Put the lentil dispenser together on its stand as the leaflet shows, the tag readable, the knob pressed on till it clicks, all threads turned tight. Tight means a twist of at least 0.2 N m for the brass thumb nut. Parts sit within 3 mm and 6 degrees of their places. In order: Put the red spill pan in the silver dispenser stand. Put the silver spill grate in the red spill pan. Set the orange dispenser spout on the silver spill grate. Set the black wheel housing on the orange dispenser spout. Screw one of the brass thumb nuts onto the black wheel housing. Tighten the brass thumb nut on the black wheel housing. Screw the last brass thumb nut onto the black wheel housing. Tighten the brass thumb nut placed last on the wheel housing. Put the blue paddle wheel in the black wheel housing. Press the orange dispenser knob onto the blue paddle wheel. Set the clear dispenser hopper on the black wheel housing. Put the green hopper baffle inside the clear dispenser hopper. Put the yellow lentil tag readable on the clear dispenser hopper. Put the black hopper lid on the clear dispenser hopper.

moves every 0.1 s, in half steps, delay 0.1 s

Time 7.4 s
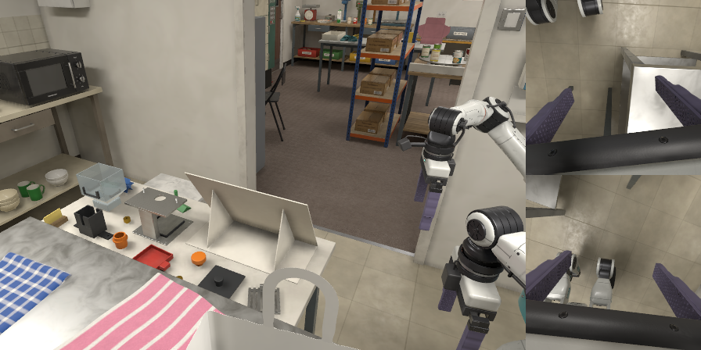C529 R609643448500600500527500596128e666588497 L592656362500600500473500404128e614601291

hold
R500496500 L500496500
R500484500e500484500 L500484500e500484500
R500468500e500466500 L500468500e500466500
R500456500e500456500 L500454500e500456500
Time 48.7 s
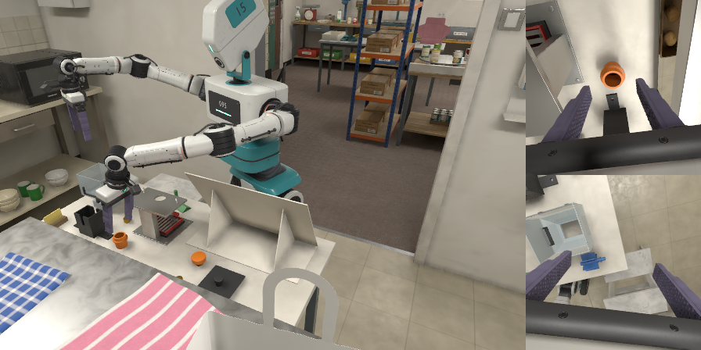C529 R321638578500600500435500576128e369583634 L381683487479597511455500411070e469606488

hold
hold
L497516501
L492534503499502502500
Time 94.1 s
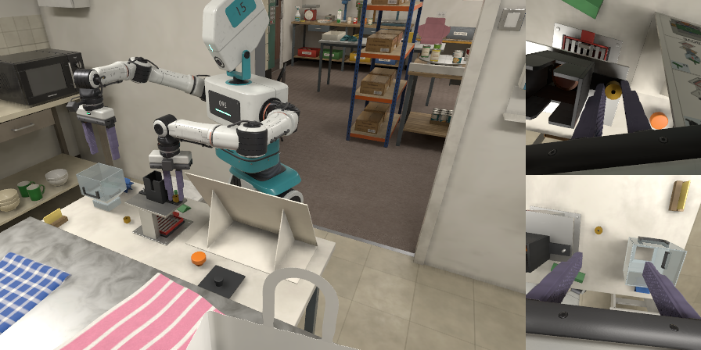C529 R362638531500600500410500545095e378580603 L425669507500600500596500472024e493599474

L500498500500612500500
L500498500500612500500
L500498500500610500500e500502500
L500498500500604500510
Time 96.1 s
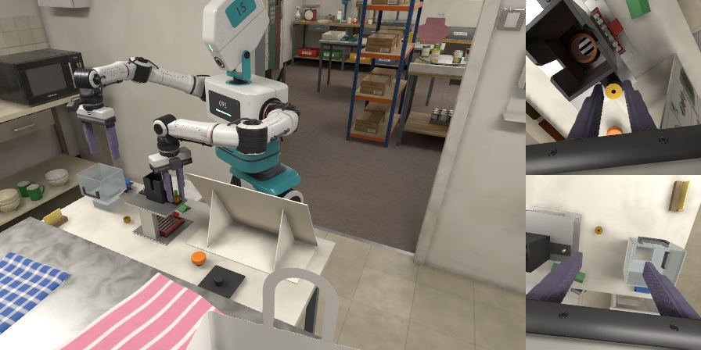C529 R362638530500600500410500545095e378580603 L425669507500600500566500575031e493597474

L500500500500388500500e501484503
L500500500500388500500
L500500500500390500500
L500500500500390500500
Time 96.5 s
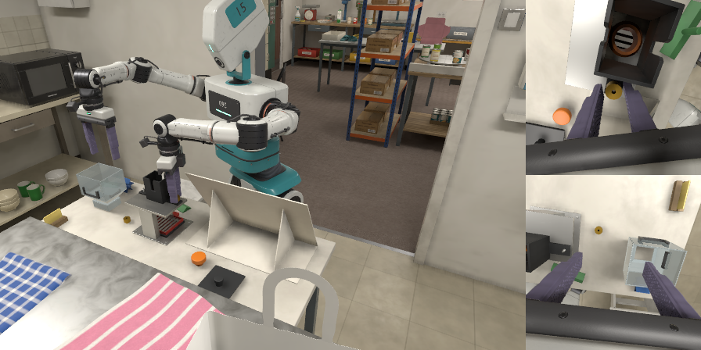C529 R362638531500600500410500545095e378580603 L425669507500600500487500599031e493595474

L500500500500388500500
L500500500500388500500
L500500500500388500500e498486504
L500500500500388500500
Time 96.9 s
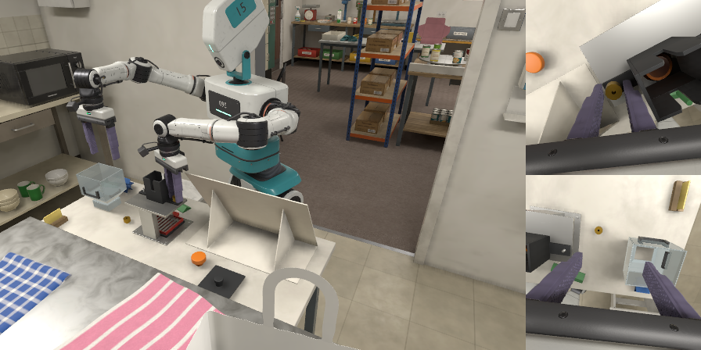C529 R362638530500600500410500545095e378580603 L425669507500600500417500556031e493593475

L502500501500388500500
L500500500500388500500
L500498500500388500500e497480507
L500500500501396498468
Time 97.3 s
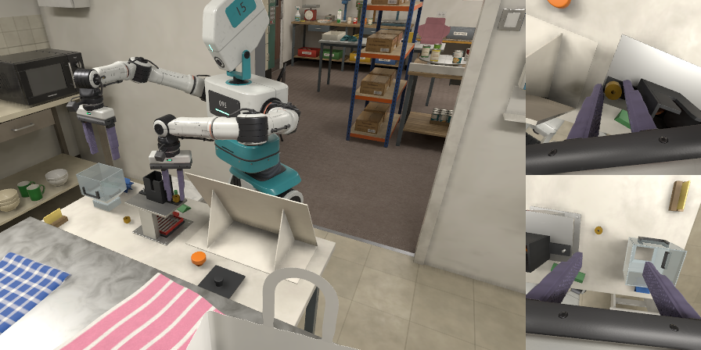C529 R362638530500600500410500545095e378580603 L425669507500600500403499474031e493589476

L500500500501436498500
L500500500500478500500
hold
hold
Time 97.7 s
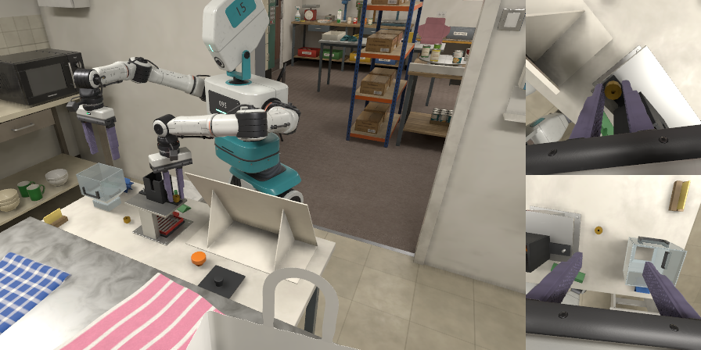C529 R362638530500600500410500545095e378580603 L425669507500600500415500448024e493588476

hold
L500500500500508500500
L500500500500544500500
L500500500500584500500
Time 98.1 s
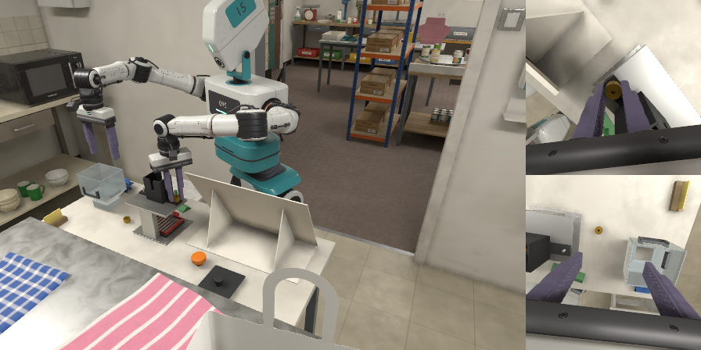C529 R362638530500600500410500545095e378580603 L425669507500600500408500460024e493589476

L500500500500602500500
L500500500500606500500
L500500500500606500500
L500500500500604500500e501506498
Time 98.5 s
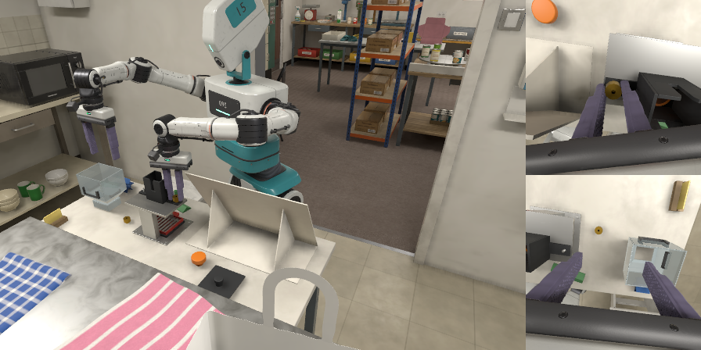C529 R362638530500600500410500545095e378580603 L425669507500600500407500538024e493592475

L500500500500604500500
L500500500500606500500
L500500500500606500500
L500500500500606500500
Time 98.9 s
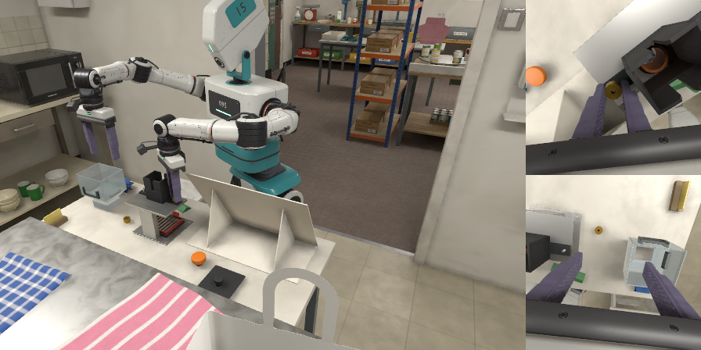C529 R362638530500600500410500545095e378580603 L425669507500600500462500593024e493594474

L500500500500606500500e501506498
L500500500500604500500
L500500500500604500500
L500500500500606500500
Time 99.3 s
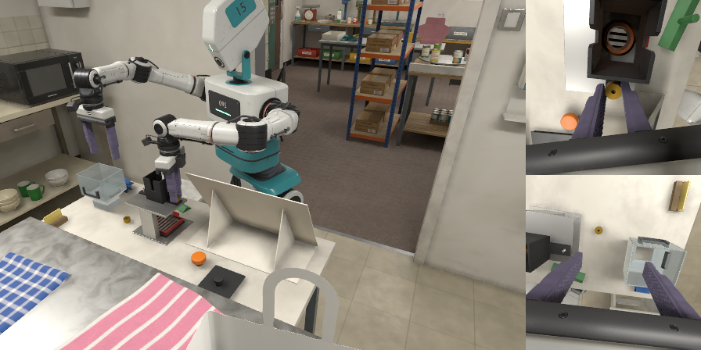C529 R362638530500600500410500545095e378580603 L425669507500600500540500592024e493596474

L500498500500606500500
L500498500500606500500e500502500
L500498500500606500500
L500498500500604500500
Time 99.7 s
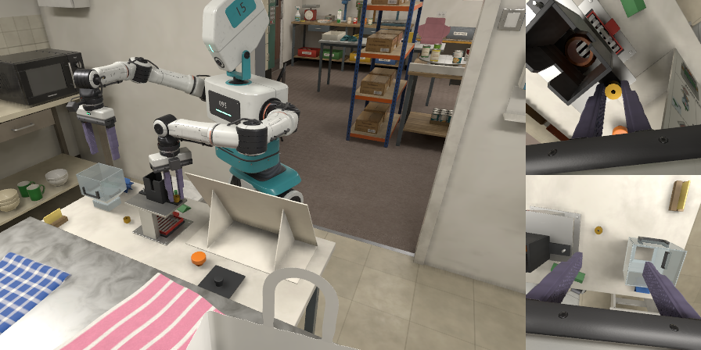C529 R362638531500600500410500545095e378580603 L425669507500600500594500534024e493598474

L500498500500604500500
L500498500500606500500
L500498500500606500500
L500498500500604500500e500500500
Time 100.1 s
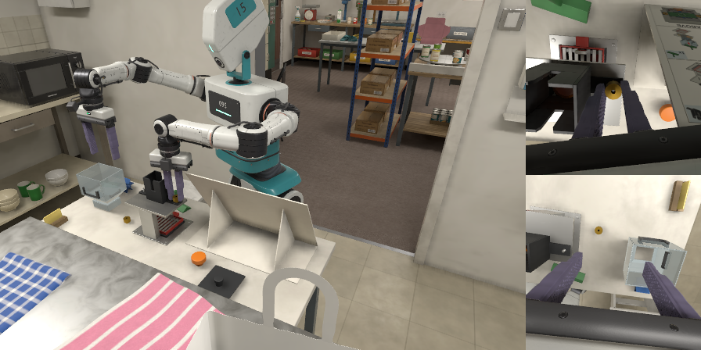C529 R362638530500600500410500545095e378580603 L425669507500600500590500457024e493600473

L500498500500600500500
L500498500500592500500
L500498500500578500500
L500498500500564500500
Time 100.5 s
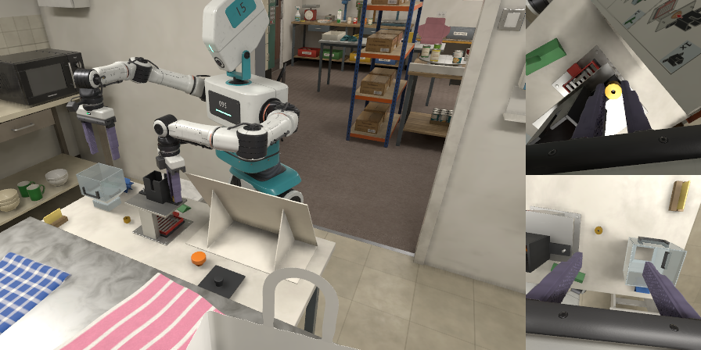C529 R362638530500600500410500545095e378580603 L426669507500600500542500409024e493601473

L500498500500550500500
L500498500500536500500
L500498500500520500500
hold
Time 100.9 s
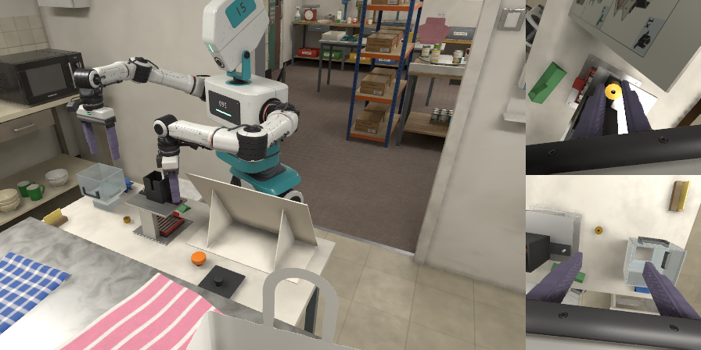C529 R362638530500600500410500545095e378580603 L426669507500600500517500401024e493602473

hold
hold
hold
hold
L500496500
L500496500500502500500
hold
hold
L500496500500502500512
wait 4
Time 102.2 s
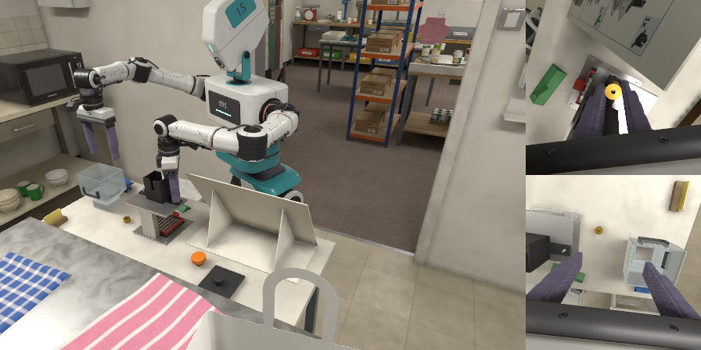C529 R362638530500600500410500545095e378580603 L425669507500600500516500401028e493602473

hold
L500494500
L500480500
L500460500
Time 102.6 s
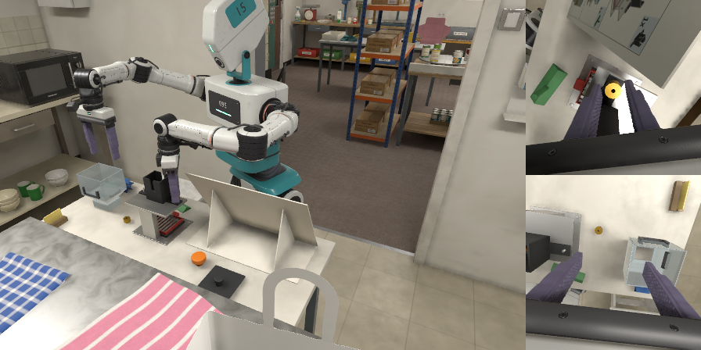C529 R362638530500600500410500545095e378580603 L425667507500600500515500401036e493601473

L500444500
L500442500e499466506
L500454500
L500472500
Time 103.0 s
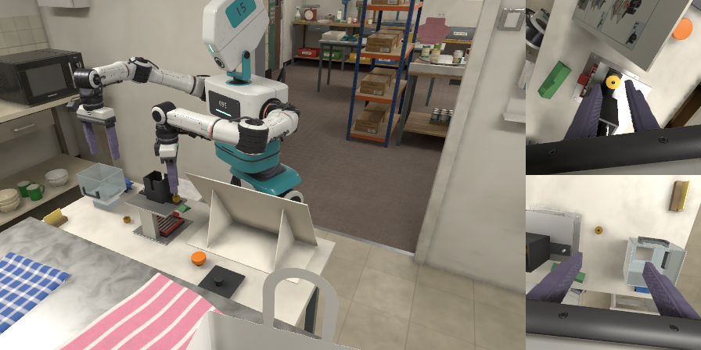C529 R362638531500600500410500545095e378580603 L425656507499600500515500401036e493594474

hold
hold
hold
hold
hold
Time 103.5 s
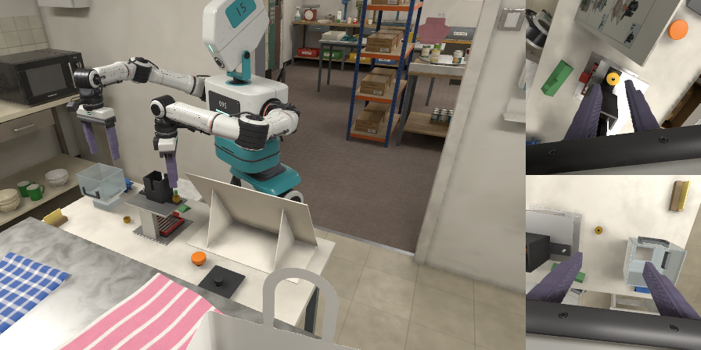C529 R362638530500600500410500545095e379580603 L425653507500600500515500401036e493594475

L500502500
hold
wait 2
R504480502500504500460 L502484490
R513460506500506500460e508474506 L504466477
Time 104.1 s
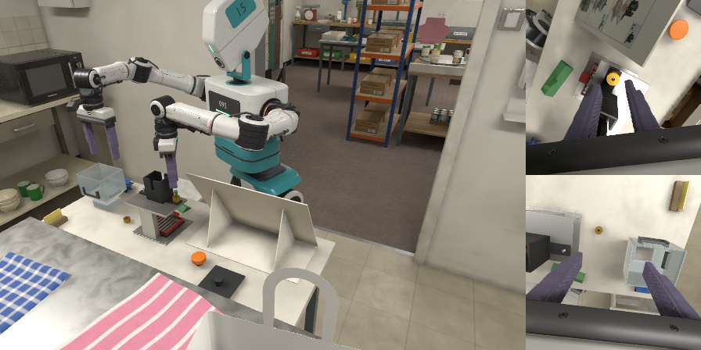C529 R362638531500600500411500545095e379579603 L426653507500600500515500401036e493594474

R531458514500508500460e507468519 L503444460
R546472521500512500500 L504432443
R554500522500516500465 L515432432
R554530516500518500500 L531438431
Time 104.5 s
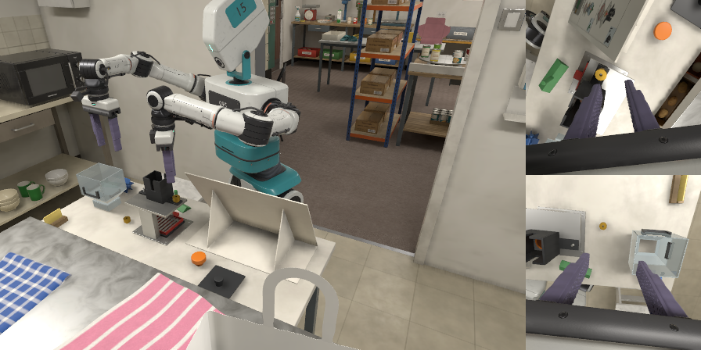C529 R369631534500600499415500552055e379574609 L426641497500600500515500401036e498589474

R543568502501522498500 L548450432
R525596487501528498500 L557458433
R499616478501532498500e490540478 L546472446
R478622477501534498500 L531482466
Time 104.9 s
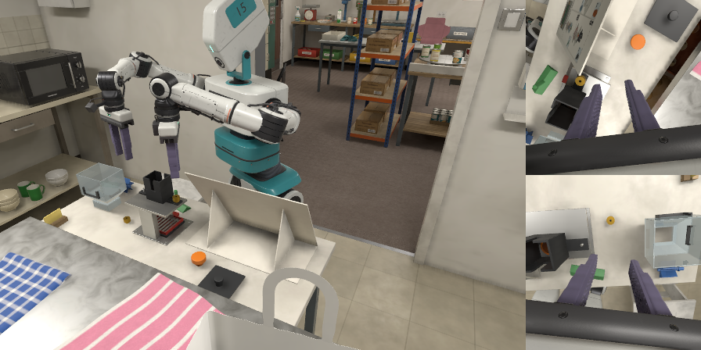C529 R377647533500600500426500567050e377580607 L437630482499600500515501401036e508588472

R466614482498530499500 L514492484
R466604487498524499500
R473596488500518500500 L500500500
R482592487499512502500
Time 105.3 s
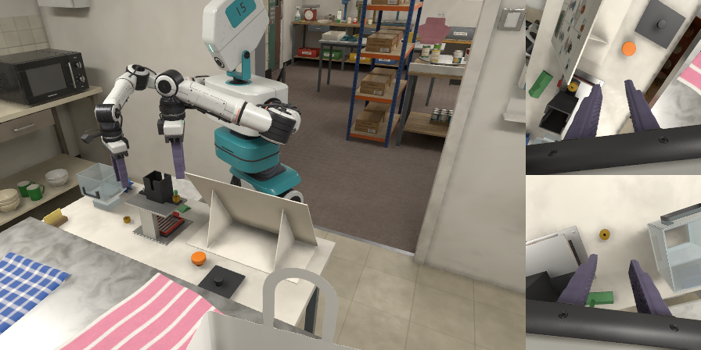C529 R370672530501600500442500581050e375592602 L440628479500600500515500401036e510588472

R492578483
R503560475497502501500
R511542470
R515526472
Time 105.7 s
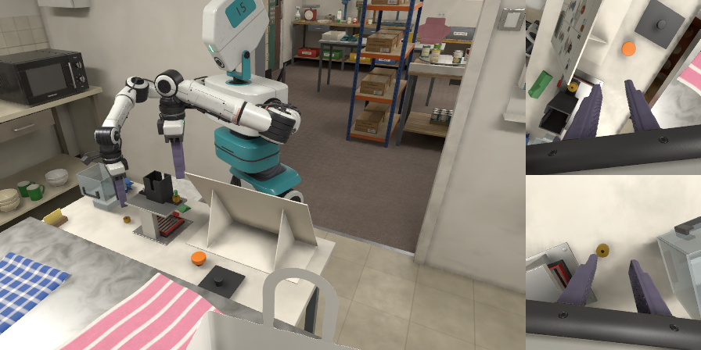C529 R369688525500600500445500584050e376601596 L440628479500600500515500401036e510587472

R511510481e513500482
R505502494500500500500
hold
hold
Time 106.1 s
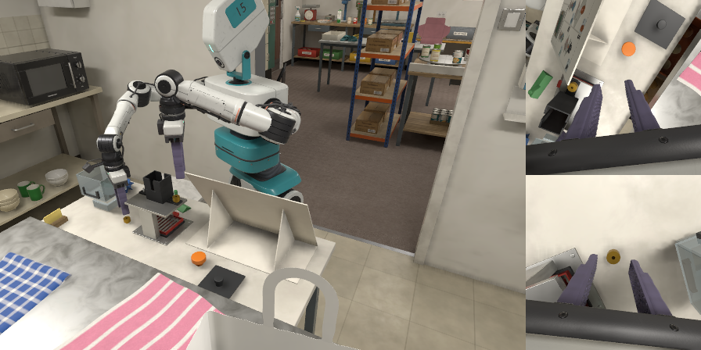C529 R371690522500600500445500584050e378601593 L440628479500600500515500401036e510588472

R501518503
R502536501
R502546501
R500546500
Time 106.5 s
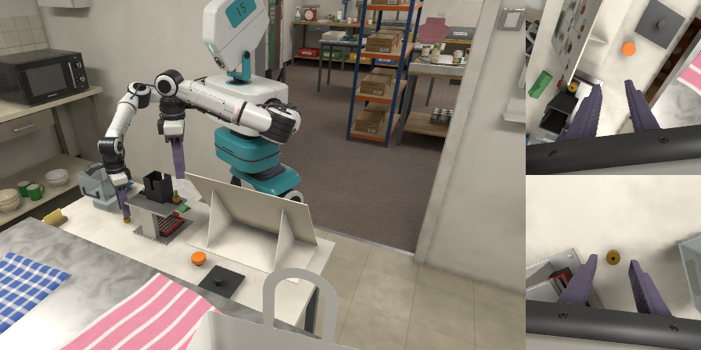C529 R372695522500600500445500584050e378604593 L440628479500600500515500401036e510588472

R501538503
R502528501
R500516500
hold
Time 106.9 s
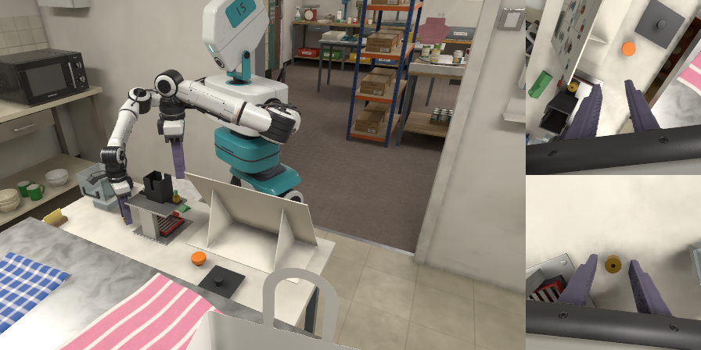C529 R372703522500600500445500584050e379608592 L440628479500600500515500401036e510588472

hold
R500498500500500500460
R500500500500500500460
R500500500500500500460
hold
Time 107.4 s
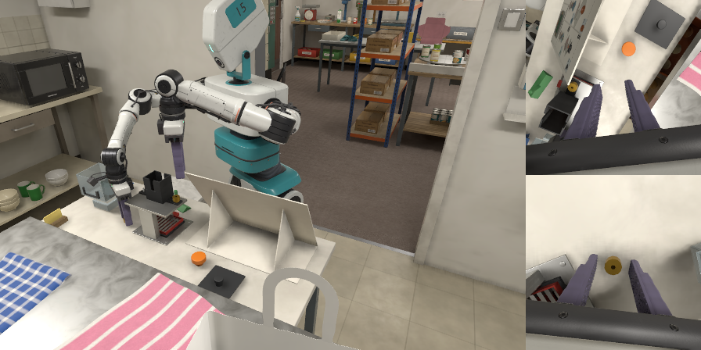C529 R372703522500600500445500584035e379608592 L440628479500600500515500401036e510588472

R500500500500500500465
hold
R500496500
R500484500
R501470498
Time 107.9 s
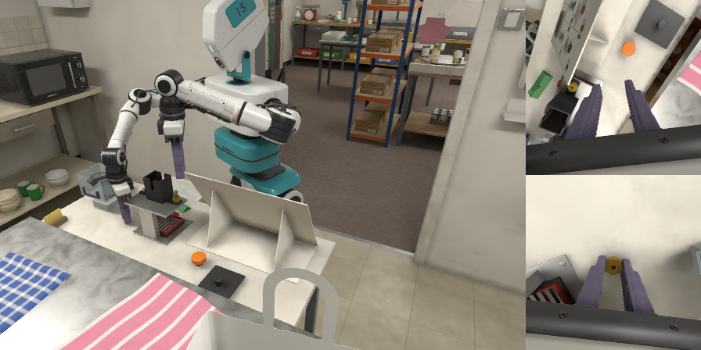C529 R372703522500600500445500584024e378607592 L440628479500600500515500401036e510588472

R500466500
R499470502
R500480500
hold
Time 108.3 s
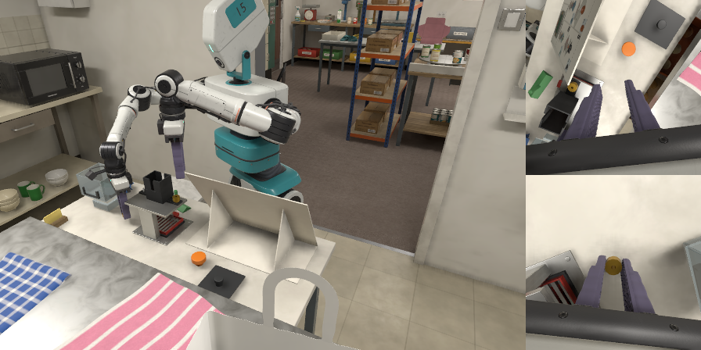C529 R372696522500600500445500584024e378604593 L440628479500600500515500401036e510588472

hold
hold
R497482503
R492462507500498500500
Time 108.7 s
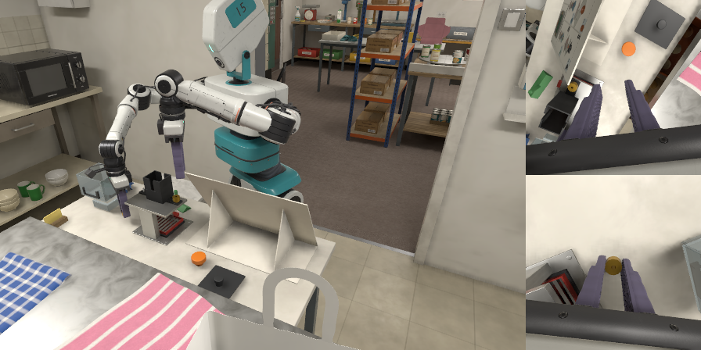C529 R372694522500600500445500584024e378603594 L440628479500600500515500401036e510588472

R490434513500488500500
R492414518500474500500
R500404515500458500500
R517406510500446500500e502450516
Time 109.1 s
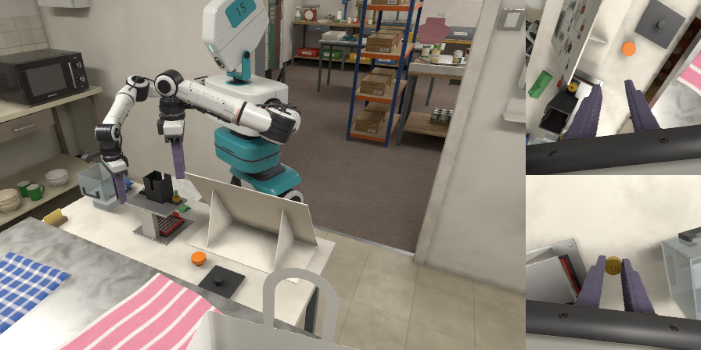C529 R371674526500600499426501568024e376594600 L440628479500600500515500401036e510588472

R541418507503440499500e508452512
R561430506503440499500
R573450498500448500500
R574468492500458500500
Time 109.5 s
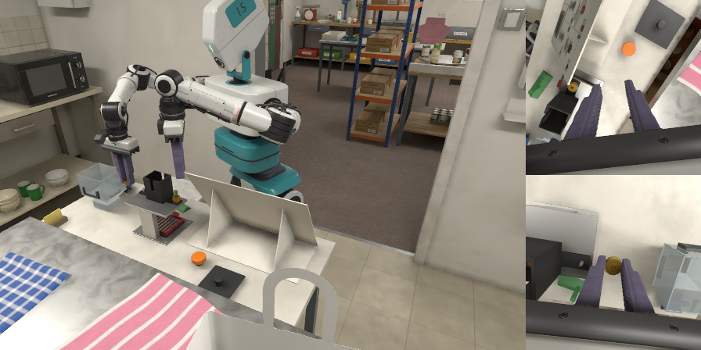C529 R385661526500600499405500532024e377585601 L440628479500600500515500401036e510587472

R558484489501470498500
R540496490501482498500
R520502494
hold
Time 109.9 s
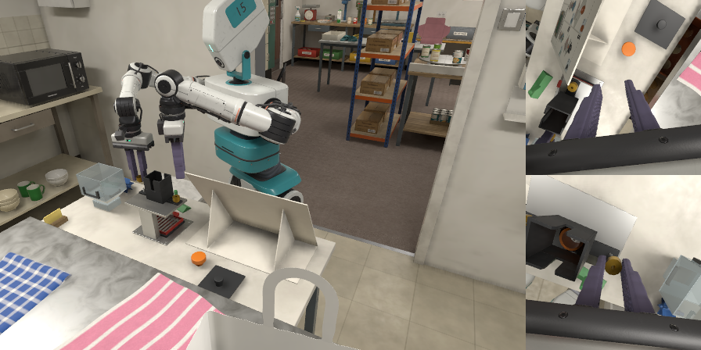C529 R392659524500600500402500520024e379584598 L440628479500600500515500401036e510588472

hold
hold
R502518501
R503534503
R501530503500498500500
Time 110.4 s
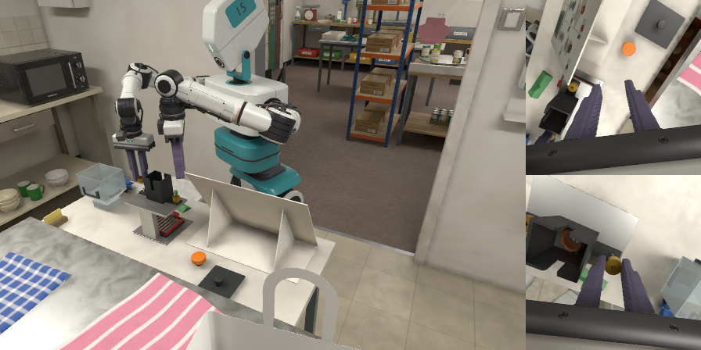C529 R392662524500600500402500521024e379586598 L440628479500600500515500401036e510588472

R500516500
R500510500
R500512500
R500514500
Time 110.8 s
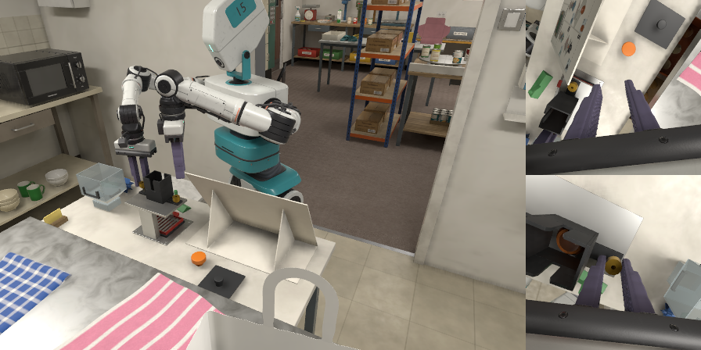C529 R392666525500600500402500520024e378588598 L440628479500600500515500401036e510587472

R500516500
R500510500
R500504500
hold
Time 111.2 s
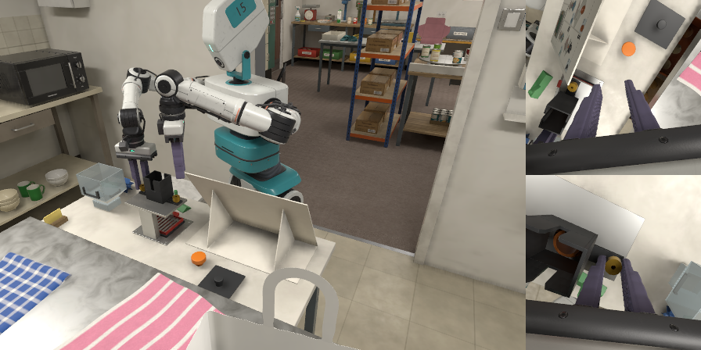C529 R392669524500600500402500520024e378589597 L440628479500600500515500401036e510587472

hold
R500502500500548500504e505488498
R500502500500596500500
R500502500500612500500
R500502500500614500500
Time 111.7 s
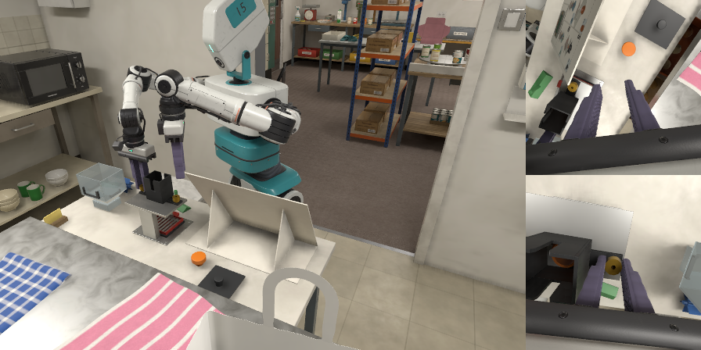C529 R392669524500600500421500561024e379586597 L440628479500600500515500401036e510588472

R499502502500614500500e511478496
R499502502500614500500
R499502502500614500500
R499502502500614500500e513478495
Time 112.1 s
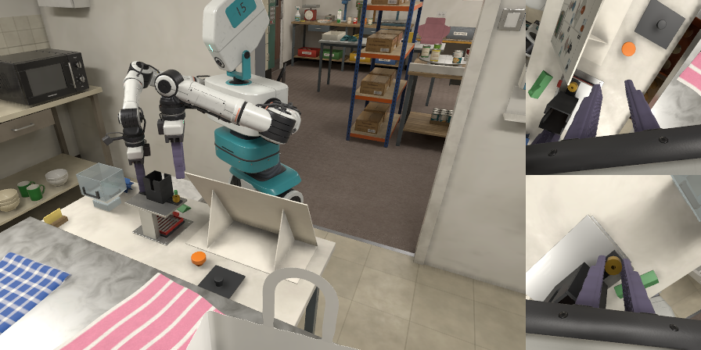C529 R392669524500600499496501600024e382582597 L440628479500600500515500401036e510588472

R499502502500614500500
R499502502500614500500
R499502502501612498500e516478494
R499502502501612498500
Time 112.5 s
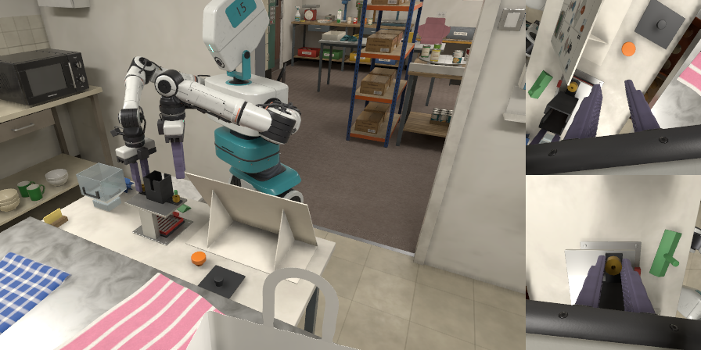C529 R392669524500600500573500568024e385577595 L440628479500600500515500401036e510587472

R499502502500614500500
R499502502502614501500
R499502502502614501500e508494497
R499500502500614500500e497504501
